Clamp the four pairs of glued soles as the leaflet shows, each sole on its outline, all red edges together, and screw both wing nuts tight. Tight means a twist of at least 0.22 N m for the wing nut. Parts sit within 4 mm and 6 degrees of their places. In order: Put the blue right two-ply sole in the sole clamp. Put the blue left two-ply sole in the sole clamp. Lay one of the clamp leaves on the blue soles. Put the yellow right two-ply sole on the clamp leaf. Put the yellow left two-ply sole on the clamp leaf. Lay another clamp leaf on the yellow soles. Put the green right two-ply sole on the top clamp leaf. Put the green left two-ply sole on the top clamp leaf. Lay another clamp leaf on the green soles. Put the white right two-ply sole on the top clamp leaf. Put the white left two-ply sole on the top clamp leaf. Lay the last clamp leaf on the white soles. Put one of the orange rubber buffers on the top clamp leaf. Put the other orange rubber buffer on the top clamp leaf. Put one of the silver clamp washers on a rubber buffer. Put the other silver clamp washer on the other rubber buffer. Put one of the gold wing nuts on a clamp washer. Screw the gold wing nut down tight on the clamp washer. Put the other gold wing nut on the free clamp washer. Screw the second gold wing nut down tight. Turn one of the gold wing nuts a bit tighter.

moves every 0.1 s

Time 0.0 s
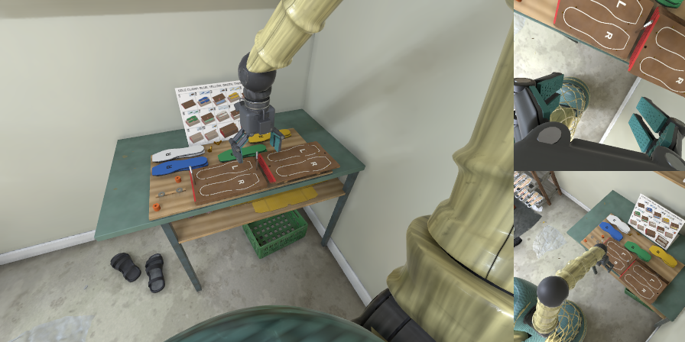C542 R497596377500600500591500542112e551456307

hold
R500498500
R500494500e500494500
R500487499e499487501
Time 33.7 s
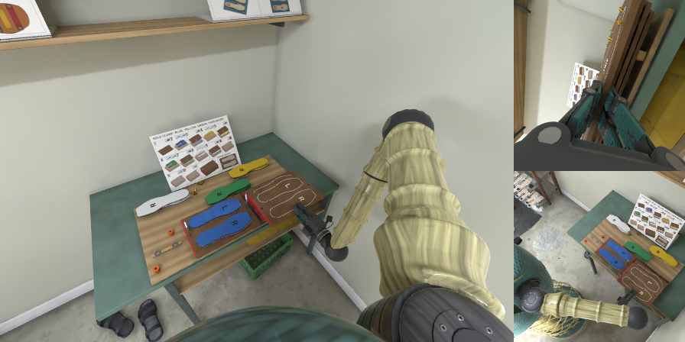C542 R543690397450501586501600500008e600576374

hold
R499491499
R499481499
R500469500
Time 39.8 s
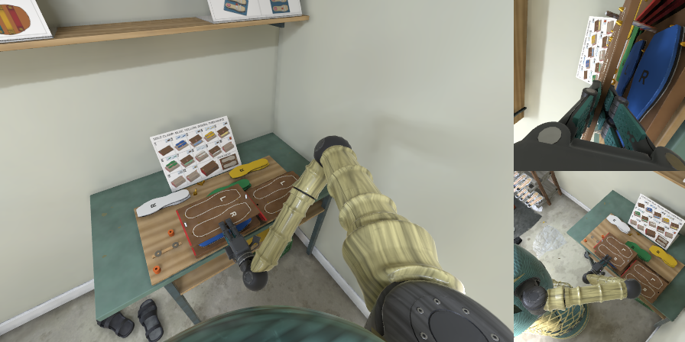C542 R466684371450498586499600502008e558603383

R501505499
hold
R501502499
hold
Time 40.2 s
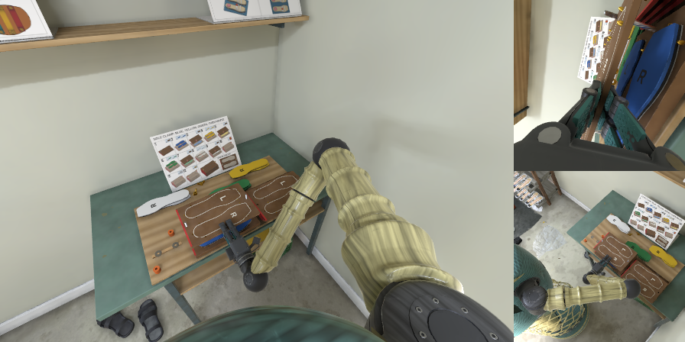C542 R466685372450496586498600504008e557604383

R501499499
R501496500
R502496500
R502498501
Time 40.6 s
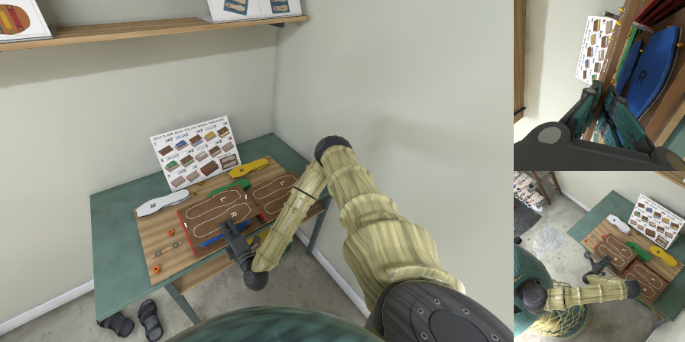C542 R467684371450499586500600501008e558602383

R500500500
R499500500
R498499499
R498499498
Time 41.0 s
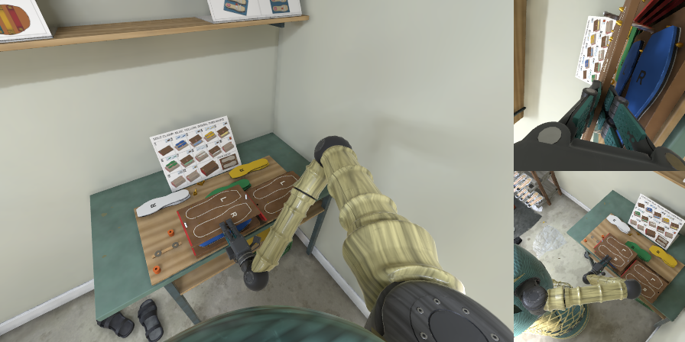C542 R466684371450499586499600501008e558603383

R498499498
R498499499
R499499499
R501500500
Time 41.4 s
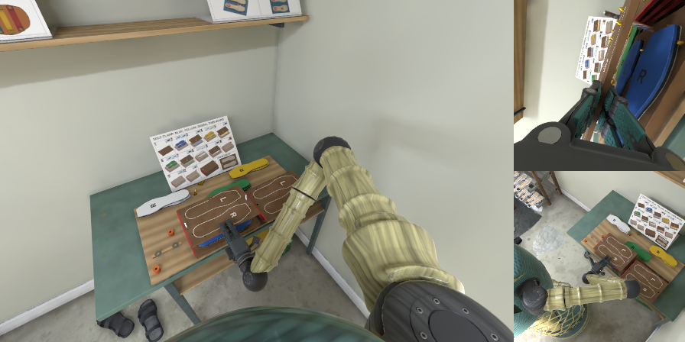C542 R466684371450499587499600501008e557603383

R501502500
R500503500
hold
R500500500
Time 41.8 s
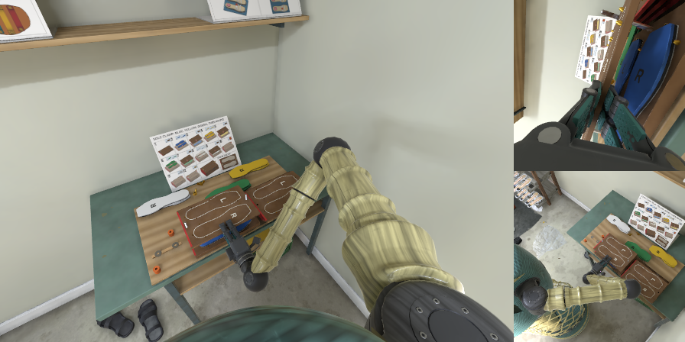C542 R466685371450499586499600501008e557604383

hold
hold
R500506500
R500514500
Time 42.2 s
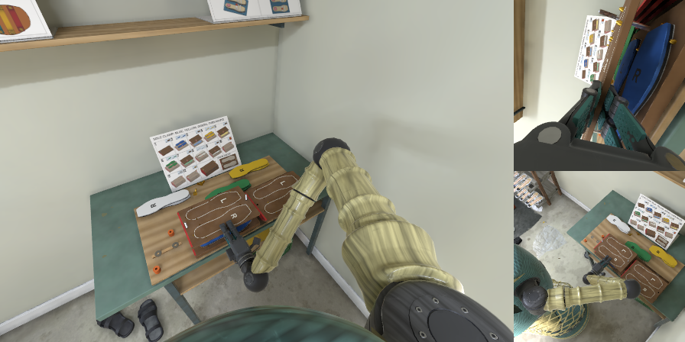C542 R466688371450499586499600501008e557604383

R499517499500500499500
R499516499498500498500
R500512499496500498500
R500506500495500497510
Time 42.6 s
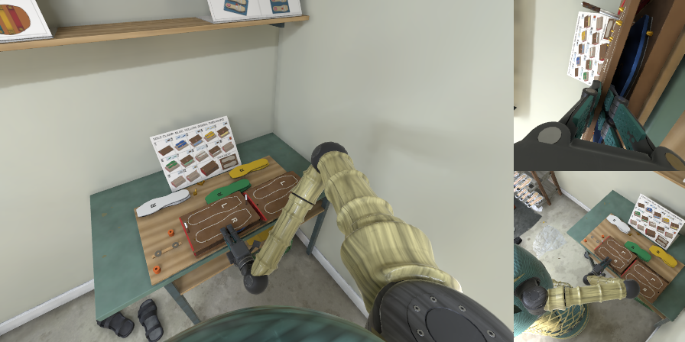C542 R466694371450505586503600496008e556608382

R500500500496500498507
R499497500
hold
R500499500
hold
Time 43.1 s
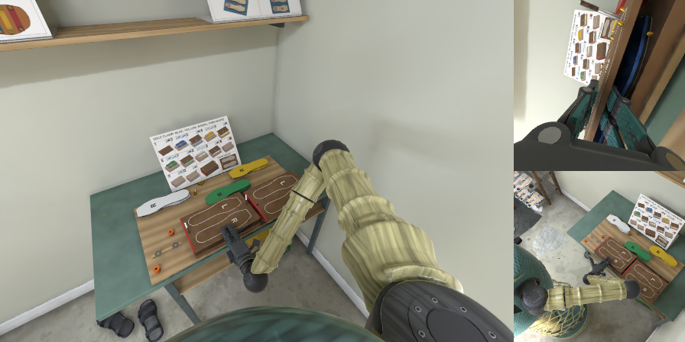C542 R466694371450507586504600494015e557606382

hold
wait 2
R502499496
R504499491
R507500487
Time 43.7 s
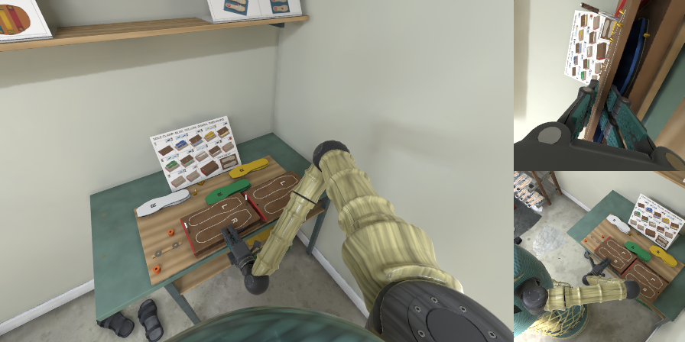C542 R467693369450507586504600494015e557606382

R509500485
R508503487
R506505489
R507503487e512515494
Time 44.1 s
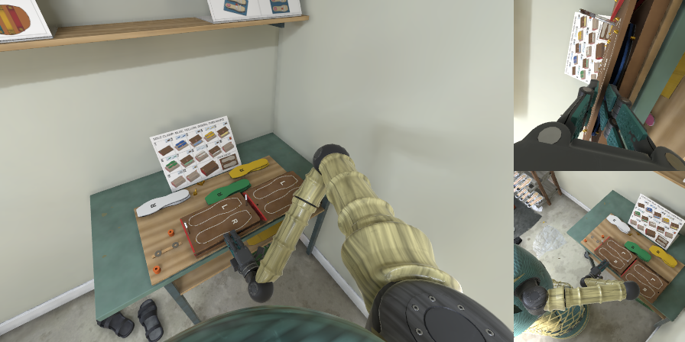C542 R471695364450507586504600494015e558609381

R509496485e523514493
R508478489e533503494
R504460494e535492495
R501449498e528478500
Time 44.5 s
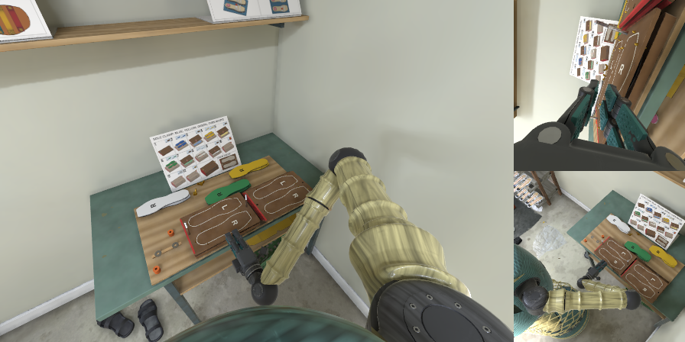C542 R473683359450508586504600493015e571611379

R499444500501500499500e519467505
R499446505501499496500
R500454510501499492540
R500466519502498484540
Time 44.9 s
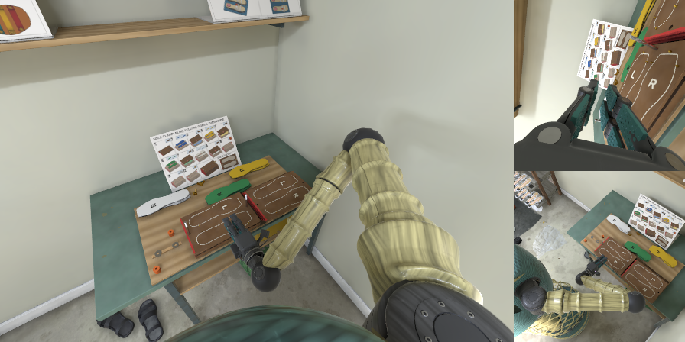C542 R473662363450512586514599494023e578594380

R500479528503497476540e516449501
R499492535503494471540e516449498
R500501539503492467540e507446497
R499505541503490465540e498441498
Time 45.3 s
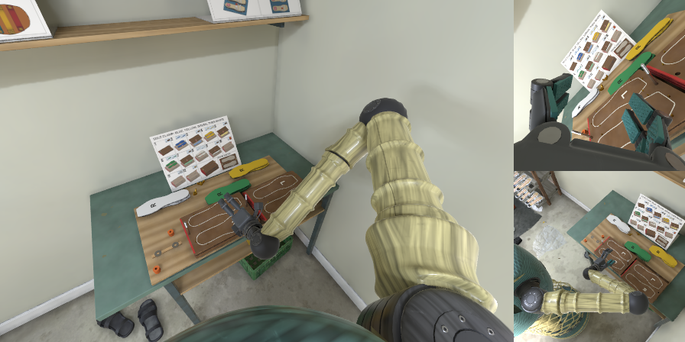C542 R474659379452531582556583502103e583571380

R499507540502489466519
R500508541502487466500
R500508544501484464500
R500508545500482464500
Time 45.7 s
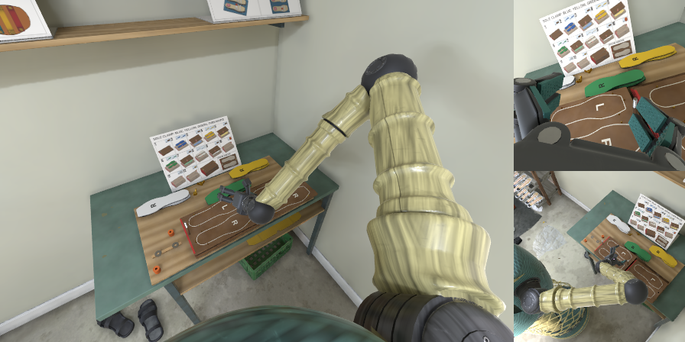C542 R474663398456553573588543522111e575544379

R500508544500481466500
R500508542499480468500
R500507542498478470500
R500507544498476470500e434459484
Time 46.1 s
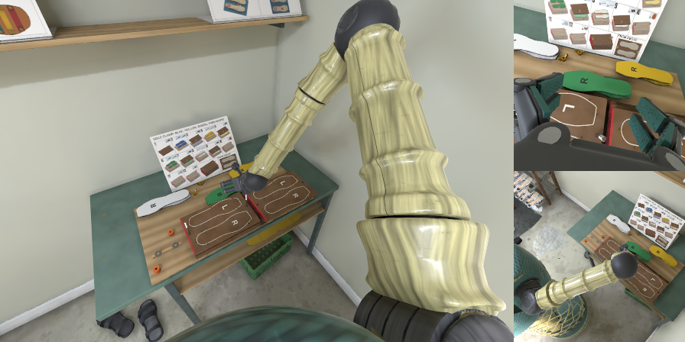C542 R475667417464573559586501551111e552519374

R500508545497473469500e434473485
R499509547496470470500
R499509548495468472500
R499508549493466474500
